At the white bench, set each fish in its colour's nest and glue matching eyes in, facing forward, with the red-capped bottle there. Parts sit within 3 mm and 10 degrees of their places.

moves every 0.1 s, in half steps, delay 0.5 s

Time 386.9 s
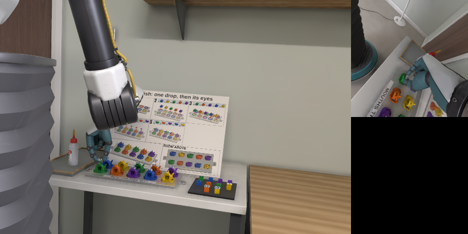C507 R444566499510599496402511515005t515533625i516561625m506544571r490541563l479539557e468514422

R498506510466504503500
R498504504479502504500
R498502499
hold
R499500497
R498500499
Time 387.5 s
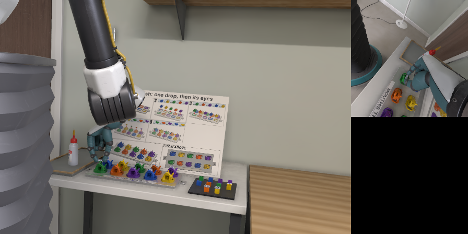C507 R444567500509598481402512516005t515533625i516561625m506544571r490541563l479539557e465512430

R497500501
R497498501504500502500
R498496499507500503500
R500496496513500505500
R501498492520500509500
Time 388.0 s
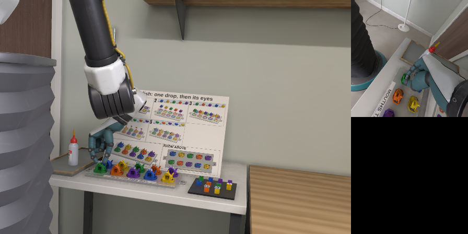C507 R444568500507596472402512515005t515533625i516561625m506544571r490541563l479539557e464510435

R502498490523500512500
R504498491523500512500
R502498494516500509500
R499498497
hold
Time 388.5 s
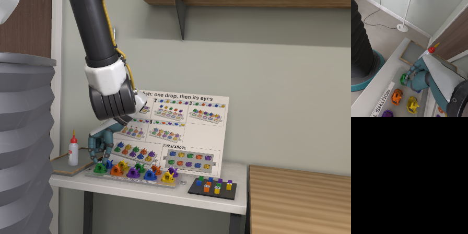C507 R444568501505597475402510516005t515533625i516561625m506544571r490541563l479539557e465511433

hold
hold
R502498496509500504500
R503498493518500508500i500498500
R501498492515500506500t500501500i500499500
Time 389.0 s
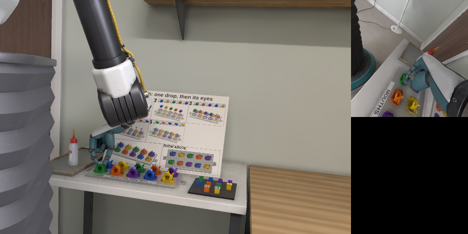C507 R444569500497600492401499516005t515533625i516561625m506544571r490541563l479539557e472512425

Rt500499500i500501500
Rt500496500i500503500
Rt500496500i500504500
hold
R500498500t500498500m500500502r500500502l500500501
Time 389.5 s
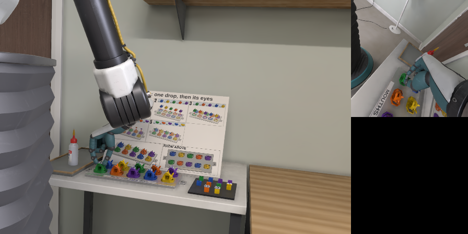C507 R445569500495600497401495516005t515533624i515561625m506544571r490541563l479539557e475512422

Rl500500502
Rm500500502
Rm500500502r500500502
Rr500499501l500500501
hold
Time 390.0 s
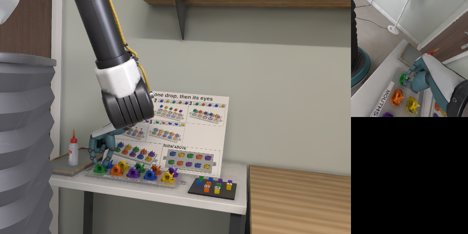C507 R444569499493600500401494516010t515529625i516564625m506544571r490541563l479539557e476512420

hold
R498490499
R497482501500502500500t500494500i499505500
R494472504497512503500t500489500i499511500
R491466507491524505500
R485470511487536510500i500507500
R480476516485546515500
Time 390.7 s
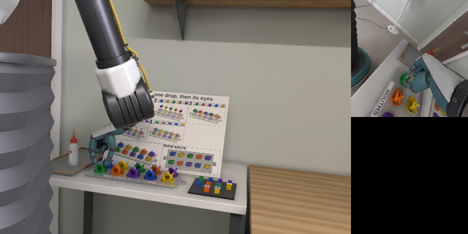C507 R445569500493600500401494516012t515528625i515565626m506544574r490540566l479539559e476512421

R477482518481552518500
R475484522480554522500
R474488521481554524500
R476490520480554526500
R477490518479550528500
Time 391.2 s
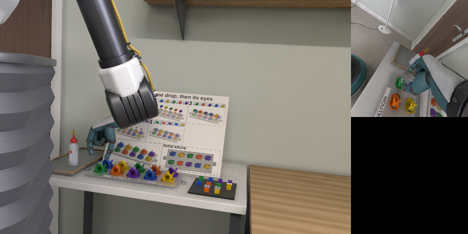C507 R442562501488599495407491535028t515518625i515576626m506544574r490540566l479539559e478512420

R477490518479550530500
R480492517478548532500
R480492517477546534500
R480492516478546536500
R480494516478544536500
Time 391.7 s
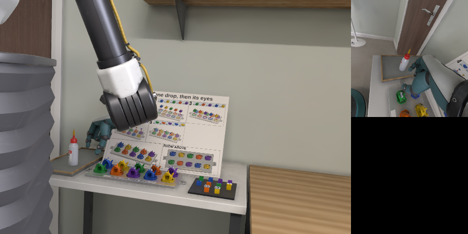C507 R436559507464593489436484575028t515517625i515577626m506544574r490540566l479539559e478513416

R481494514478540536500
R484494513481536535500
R488496508486528527500
R491496505490520519500
hold
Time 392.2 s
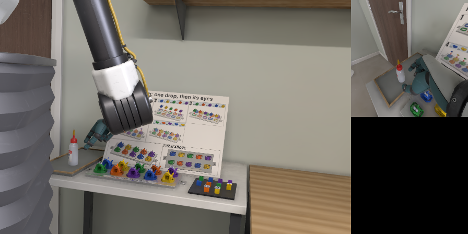C507 R430557511434575493477488597028t515517625i515577626m506544574r490540566l479539559e476514413

hold
R496498498500500500500
hold
hold
R494504499
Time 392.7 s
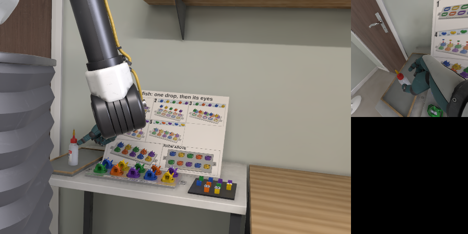C507 R426556514418557502502499600028t515517625i515577626m506544574r490540566l479539559e473515410

R489512500
R480522500
R476530501
R473534502
R476532501
R481522498
R487514499
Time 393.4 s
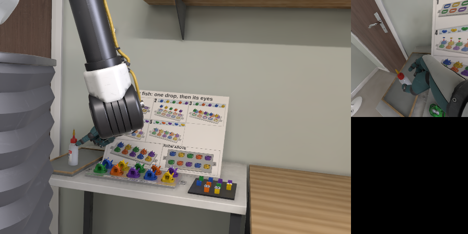C507 R425557514417556503503500600028t515517625i515577626m506544574r490540566l479539559e471516409

R494506499
hold
hold
Rt500506500i500494500
hold
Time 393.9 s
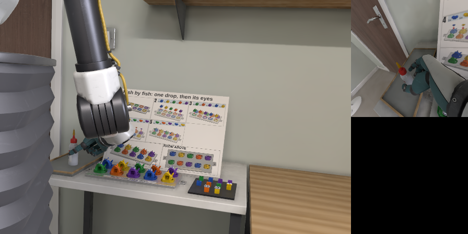C507 R420565514417556503503500600028t515517625i515577626m506544574r490540566l479539559e465517411

Rt500506500i500494500
Rt500505500i500494500
Rt500504500i500494500
Rt500504500i500494500
Rt500502500
Rt501504499i501495499m500500499
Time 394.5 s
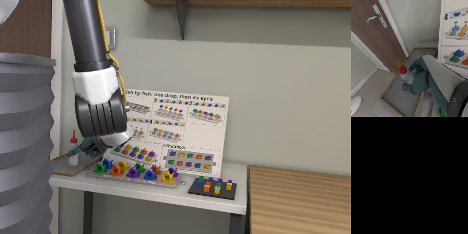C507 R419566514417556503503500600025t515520625i515574626m506544574r490540566l479539559e464517412

Rt501509497i501491497m500500497r500500498l500500498
Rt501510497i501490497r500500497
Rt501511497i501490497m500500497l501500497
Rm500500497r500500497
Rm500500497r500500497l501501498
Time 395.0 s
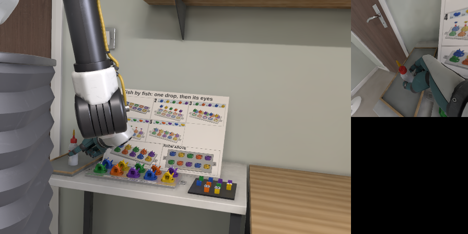C507 R419566514417556503503500600016t515525625i515567626m506544574r490540566l479539559e464517412

Rt500510498m500500497l500500498
Rm500500497r500500497l500500498
hold
R498492499m500500497r500501497l500501498
R498484499
R501474503501498494500t501511498m500500497r499501498l500501498
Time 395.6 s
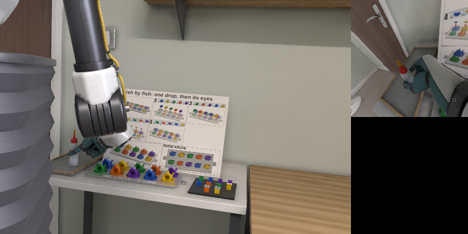C507 R419566514417556503503500600014t515526624i515566625m507544569r491540561l479540556e464517412

R506466507503494482500
R512466512507488468500
R521474518508484456500m500501499r500501499l500501499
R530482521507484447500
R537488525504486439500
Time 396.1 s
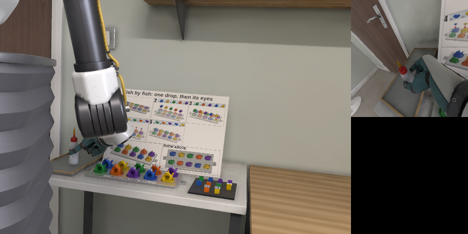C507 R419565514418557503503500600014t514526624i515566625m507544565r491541558l479541553e464517411

R543492522501490437500r500502499
R548494520496494438500
R552498516494500437500
R556498511490504437500
R559498505485506437500
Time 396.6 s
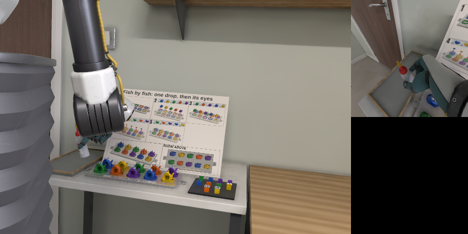C507 R426560518442581498491496600014t514526624i515566625m507545563r490541556l478542551e462517414

R560496502483506437500
R562496498481506438500
R561494495481508438500
R560492493481506438500
R557490487481504438500
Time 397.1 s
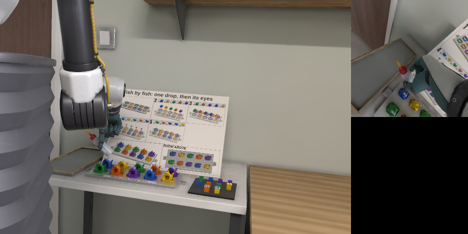C507 R441560523492599492490507599014t514526624i515566625m507545563r490543556l478542551e452517422

R556488487478502439500
R555486484477500440500
R551486482476498440500
R546488483476494440500
R540490482475492442500
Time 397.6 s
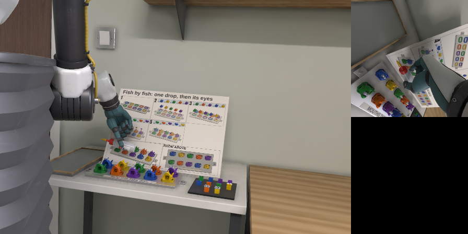C507 R459558521543587476504525597014t514526624i515566625m507545563r490543556l478542551e443514431

R534492482474490443500
R521498481475488450500
R507506483480490461500
R497510488487492475500
R491510492
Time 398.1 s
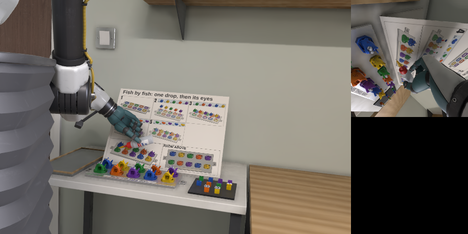C507 R474554517580547463520538590014t514526624i515566625m507545563r490543556l478542551e439511436

R489508495
R493502497500500500500
hold
hold
hold
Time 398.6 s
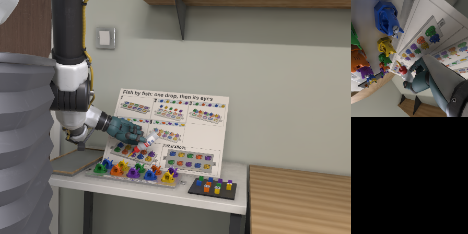C507 R478554514593511465527545585014t514526624i515566625m507545563r490543556l478542551e438510439

hold
R500496496
Rt502510498
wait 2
R494498498
R490500498
R486500496
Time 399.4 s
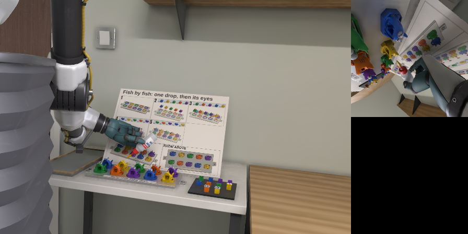C507 R477556514593510465527545585014t514526624i515566625m507545563r490543556l478542551e437510439

R486500496
R489504495
R494508498
R499506497
R499502497
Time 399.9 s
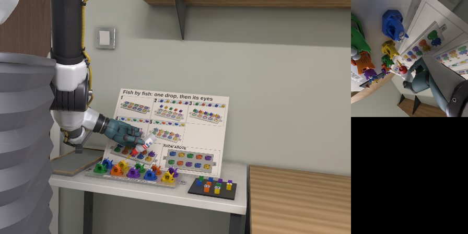C507 R476556513593510465527545585015t516526624i515566625m507545563r490543556l478542551e437510439

R499500497
hold
hold
R501490498
R503482499501500503500
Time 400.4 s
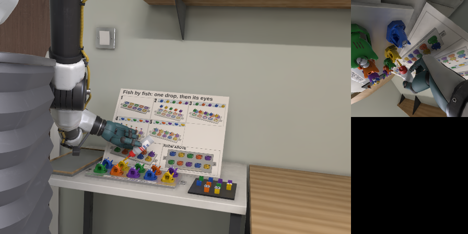C507 R474558513593510465527545585015t516526624i515566625m507545563r490543556l478542551e436509439

R503476503507504509500
R499474506511506520500
R489478511518510534500
R479486513524512545500t500510498
R468492515527510553500
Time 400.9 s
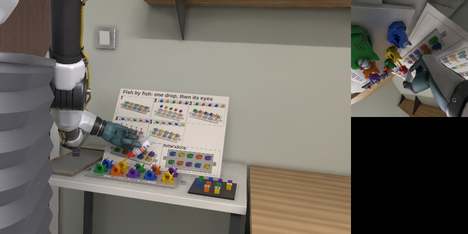C507 R475558513593510465527545585015t516526624i515566625m507545563r490543556l478542551e436509439

R461496514528508557500
R458498512527506559500
R455500514527504559500
R451502512525500558500
R448502510523498560500
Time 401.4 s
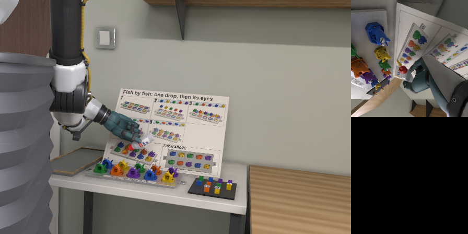C507 R473554515586535462523540589015t515526624i515566625m507545563r490543556l478542551e437511437

R445500507523494560500
R444500504522492561500
R441500501520492561500
R442498499517492562500
R440498494515492563500
